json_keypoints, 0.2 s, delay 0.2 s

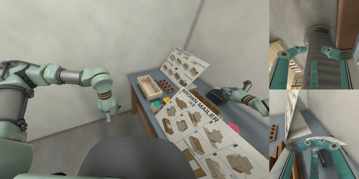R 601 -622 168, 92 1 -39, -19 -87 -45, 2, tips 0 -9 145, 8 3 145, -7 5 146. L 347 147 171, -16 -3 -99, 67 -73 -9, 44, tips 0 30 146, 26 -15 146, -26 -15 146. Base. Head 3 45. Camera 107 2 631, 71 4 -71, 5 -100 0
{"right": {"points": [491.0, -622.7, 215.2, 603.3, -612.3, 172.8, 599.2, -631.4, 162.9], "thumb": [0.0, -9.1, 145.1], "index": [7.8, 3.3, 145.1], "middle": [-7.5, 5.3, 145.5]}, "left": {"points": [366.6, 149.9, 289.6, 368.5, 123.5, 168.3, 325.5, 170.2, 174.3], "thumb": [0.0, 29.9, 146.5], "index": [25.9, -15.1, 146.3], "middle": [-25.8, -14.8, 146.0]}, "base": [0.0, 0.0, 0.000], "head": [0.051, 0.781]}

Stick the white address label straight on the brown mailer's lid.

{"right": {"points": [490.6, -622.2, 216.7, 602.7, -612.3, 174.0, 598.9, -630.0, 164.8], "thumb": [0.0, -8.4, 144.8], "index": [7.3, 3.7, 144.6], "middle": [-6.4, 3.4, 144.7]}, "left": {"points": [366.7, 149.9, 289.6, 368.6, 123.3, 168.3, 325.4, 170.3, 174.2], "thumb": [0.0, 30.0, 146.5], "index": [26.3, -15.2, 146.4], "middle": [-26.1, -14.9, 146.1]}, "head": [0.049, 0.781]}
